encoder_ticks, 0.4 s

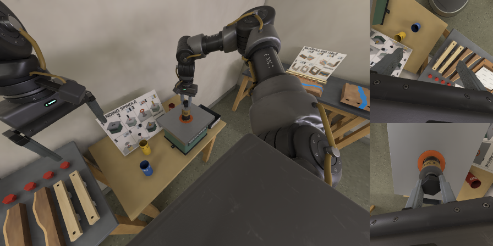R joints 116 46 -130 95 -68 16 -163, 534 -415 324, 0 0 -100, 87 49 0, 31. L joints 151 2 -122 110 -40 48 -132, 404 29 543, 0 0 -100, -42 91 0, 110. Torso joints 810. Base. Camera 111 -51 784, 51 -42 -75, -64 -77 0
3372,2570,566,3127,1274,2234,188,31,3769,2071,663,3302,1596,2597,543,110,810,0,0,2048

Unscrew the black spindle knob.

3373,2570,565,3129,1274,2234,188,46,3769,2071,663,3302,1596,2596,543,110,810,0,0,2048
